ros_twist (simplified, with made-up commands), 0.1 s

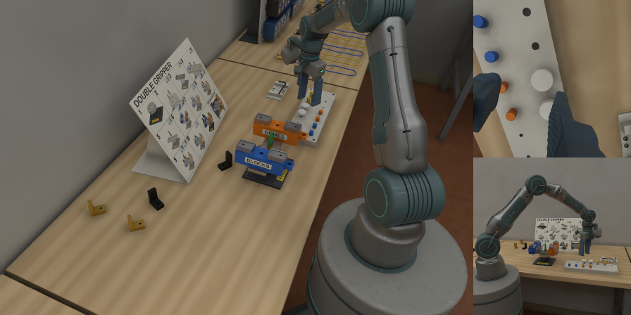R 477 -411 963, 0 1 -100, 96 -29 0, 52. Base. Camera 11 661 1695, 42 -61 -67, -81 -59 3

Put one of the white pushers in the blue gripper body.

twist: {linear: {x: 0.008, y: 0.019, z: -0.036}, angular: {x: -0.02, y: -0.02, z: 0.01}}
gripper: {position: 0.052}
cmd_vel: {linear: {x: 0.000, y: 0.000}, angular: {z: 0.00}}
